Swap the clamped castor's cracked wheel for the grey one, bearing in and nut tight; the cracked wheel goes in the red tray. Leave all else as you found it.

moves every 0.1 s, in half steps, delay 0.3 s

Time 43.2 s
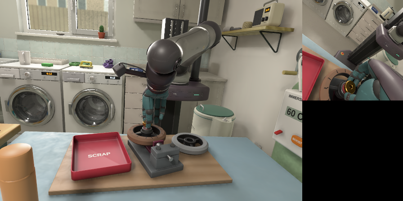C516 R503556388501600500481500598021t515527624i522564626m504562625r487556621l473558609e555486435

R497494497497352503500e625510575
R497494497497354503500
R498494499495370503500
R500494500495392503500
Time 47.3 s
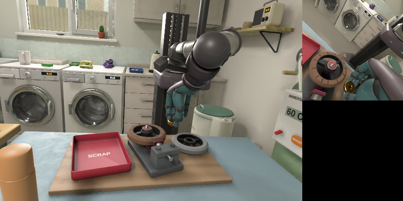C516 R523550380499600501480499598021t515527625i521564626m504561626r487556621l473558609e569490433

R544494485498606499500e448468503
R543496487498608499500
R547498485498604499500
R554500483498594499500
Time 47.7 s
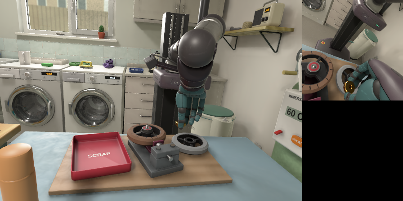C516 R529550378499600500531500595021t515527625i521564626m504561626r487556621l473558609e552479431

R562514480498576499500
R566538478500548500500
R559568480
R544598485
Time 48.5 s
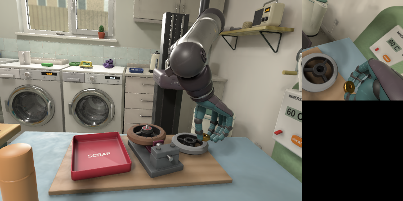C516 R546558372499600501589500546021t515527625i521564626m504561626r487556621l473558609e553476432

R499532502
hold
hold
hold
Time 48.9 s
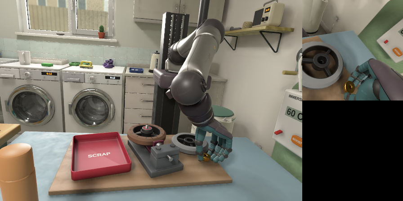C516 R547573371500600500589500546021t515527625i521564626m504561626r487556621l473558609e553484430

Rt502512497i500488497m501500500
R499500502t501505499i500496499m501500500
Rt500499500i500501500m500501500r500501500l500501500
R499496502t500497500i499503500m499503500r500503500l500503500
R499482502t500495500i499505500m499505500r500506500l500505500
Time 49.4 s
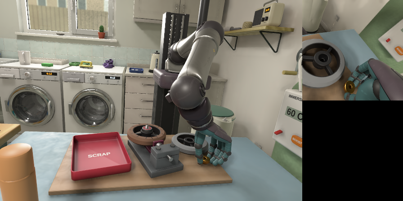C516 R547574371500600500589500546022t515526625i521564626m504561626r487556621l473558609e553486429

R499462502t500489500i500513499m500514500r500516500l500516500
R497436503500504500500t500494500i500509499m500511500
R495418506500508500500t500498499i500504499r500511500l500511500
R490414505500520500500l500505500
R485420508500532500500t500501500
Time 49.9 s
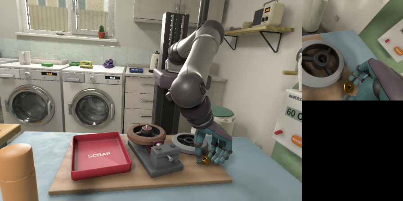C516 R547572371500600500589500546035t515520625i520571626m503569626r487564621l473566609e553484430

R478428510500542500500t500501500
R468436512500546500500
R456448518500548500500
R449460520500548500500
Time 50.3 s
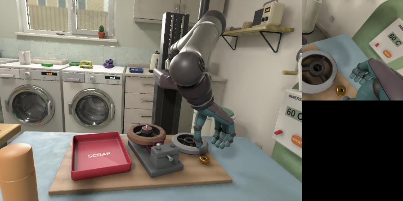C516 R546560372500600500592500538043t515518624i520576625m504575626r487575621l473577609e554475432

R446474520500540500500
R450484518500530500500
R466492515500518500500
hold
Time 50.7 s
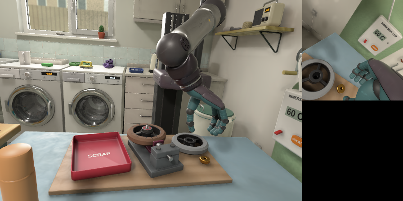C516 R540551374500600500599500513042t515518624i520576625m504575626r487575621l473577609e553466437

R493498505
hold
hold
hold
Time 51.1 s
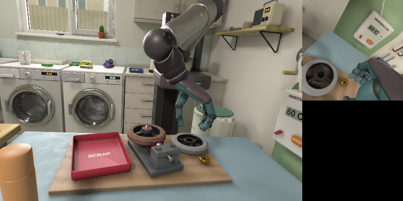C516 R534549376500600500600500500042t515518624i520576625m504575626r487575621l473577609e552462438

hold
R502498501
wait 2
Rt500499500i500501500m500499499
Rt500493502i499509502m501490495r500495498l500499500
Rt500482501i497519501m501477480r501478487l502485497
Rt500475499i495524498m502472461r502467467l506466481
Rt500478497i496520496m502481458r502473454l506466463
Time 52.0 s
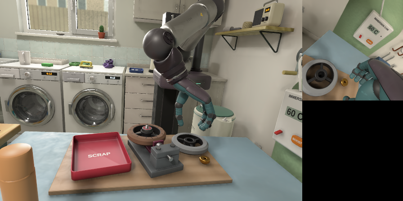C516 R534549376500600500600500499042t515518624i520576625m504575625r487575621l473577609e552462438

Rm501494474r501490464l502481461
Ri499504499m500499490r501499481l501496475
Rm500500497l501500490
hold
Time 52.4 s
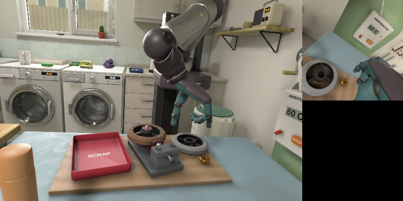C516 R534549376500600500600500499064t515494624i516602625m506544586r489541586l478543588e552462438

Rt500503501i500496501r500500498l500500496
R488500505500506497500t500518502i500482502m500500499
R472500511500516497500
R448500521500538494500i500487500e475478510
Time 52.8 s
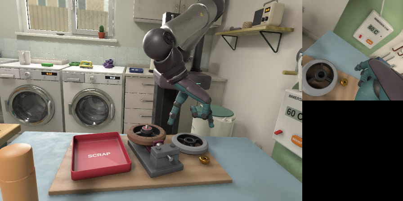C516 R534549376500600500600500499072t515488623i515606624m506544575r490540568l479538563e552462438

R426500528498562496500t500510500i500489500e473464519
R410500534498582496500t500511500i500488500
R402500537498594496500t500511500i500490500
R401500539498596496500t500508500i500495500
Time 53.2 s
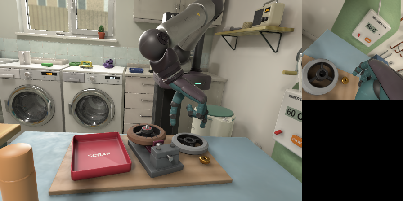C516 R531549377501600500600499492046t515505625i515588625m506544574r490540566l478539560e550461439

R401500539498594499500t500500499i500497500
R413500534498574499500t500498500
R430500527500548500500t500502499i500497499
R453500518500524500500t500501500i500499500
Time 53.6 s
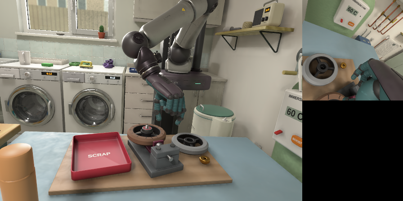C516 R516550382503600498585496447027t515517625i515575625m506544574r490540566l478539560e546454443

Rt500504500i500497500
Rt500501500i500501500
R497498503t500501500
hold
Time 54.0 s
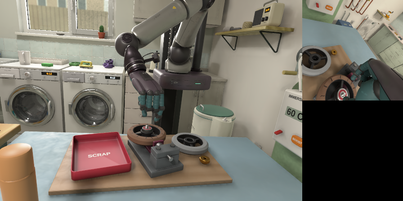C516 R504550386503600497563496423026t515518624i515573625m506544574r490540566l478539560e544451445

hold
R500514503500508500500
R500530503500516500500
R500546503500522500500
R500550503499522502500
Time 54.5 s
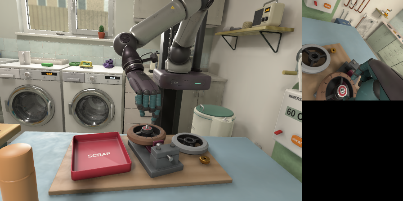C516 R503550387503600497562496422025t515519624i515574625m506544574r490540566l478539560e544451445

R499544504
R500534503
R500520503500504500500
hold
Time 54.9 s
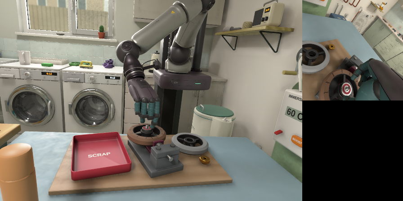C516 R503557387502600496553496416025t515519624i515574625m506544574r490540566l478539560e545452444

hold
hold
hold
Rt500505500i500496500
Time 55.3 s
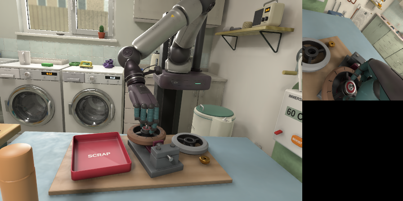C516 R503560387502600496551496414025t515519624i515574625m506544574r490540566l478539560e545454443

hold
Rt500505500
Rt500504500i499496500
Rt500499500
Ri500496500
Rt500503500i500498500
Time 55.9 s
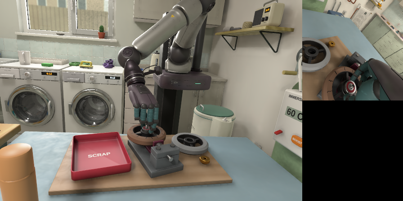C516 R503560387502600496551496414019t515524624i515571625m506544574r490540566l478539560e545454443

Rt501509499i501494499m500500499r500501499l500501498
Rt501510498i501493498m500500497r500500497l501500497
Ri501492498m500500497r500500497l501500497
Rt501509498i501492498m500500497r500500497l501500497
Rt500510498i501491498m500500497r500500497
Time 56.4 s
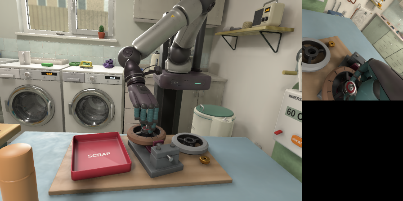C516 R503560387502600496551496414016t515525625i515568625m506544574r490540566l478539559e545454443

R499496502t500512498i501490498m500500497r500500497l500501498
R499494502t501513497i502489497m500500497r500500497l500501498
R499490502t501514497i502487497m500500497l500501498
R500486500m500500497r500501498l500501498
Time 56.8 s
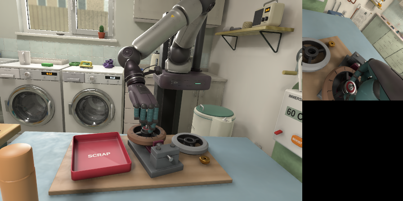C516 R503560387502600496551496414015t515526624i515567625m506544570r490540562l479539556e545454443

R502482501
R502480501m500501498r500501498l500501498
R500482503
R500486503
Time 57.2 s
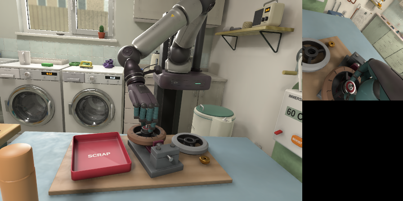C516 R503559387502600497551496414014t515527625i516567625m506544566r490540559l479541553e545454443

Rm500500499r499501499
hold
R499498502
hold
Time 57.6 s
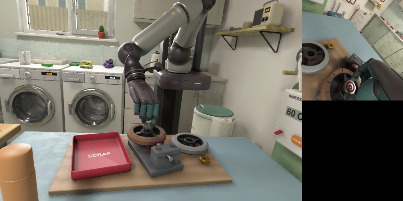C516 R503557387502600496551496414014t515527625i516567625m506545564r490541557l478542551e545452444

hold
R499488502
R500478503
R502468501
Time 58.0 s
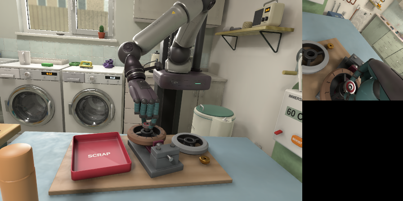C516 R503556387502600496551496414014t515527625i516567625m506545563r490542556l478542551e545452444

R503464500
R518464489
R538466474500498500500
R566474454
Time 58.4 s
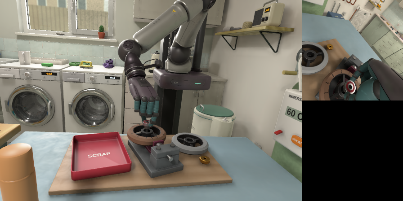C516 R503554387502600496551496414014t515527625i516567625m506545563r490542556l478542551e546451445

R589482436500496500500
R606492425500496500500
R613498420500494500500
R610502423
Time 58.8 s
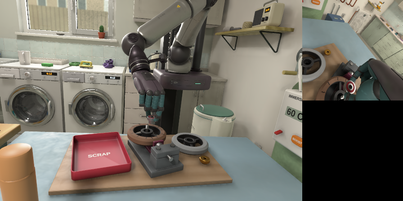C516 R507549384502600496551496414014t515527625i516567625m506545563r490542556l478542551e549448447

R602508427498496499500
R586530439498496499500
R568556451
R546586468t502513497r500501499e518562463
